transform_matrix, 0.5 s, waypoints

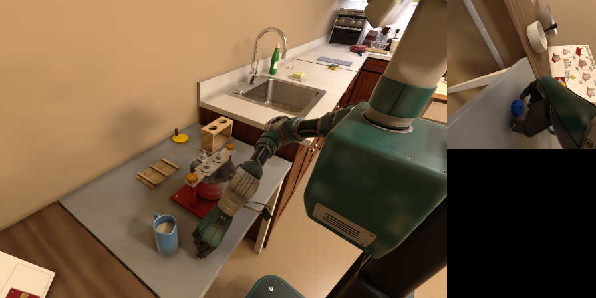R 299 190 16, 38 15 -91, -35 94 1, 29, tips 15 16 124, 15 78 125, 6 43 74, -10 40 66, -22 39 59. Base. Camera 49 450 627, 51 -63 -58, -75 -66 7
matrix: -0.859 -0.346 0.378 0.299 -0.312 0.938 0.149 0.190 -0.406 0.010 -0.914 0.016; gripper: 0.029; thumb: 0.015 0.016 0.124; index: 0.015 0.078 0.125; middle: 0.006 0.043 0.074; ring: -0.010 0.040 0.066; little: -0.022 0.039 0.059
base: 0.000 0.000 0.000

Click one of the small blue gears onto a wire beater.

matrix: -0.861 -0.338 0.380 0.299 -0.308 0.941 0.138 0.190 -0.405 0.002 -0.914 0.016; gripper: 0.021; thumb: 0.015 0.022 0.124; index: 0.015 0.070 0.125; little: -0.021 0.040 0.059
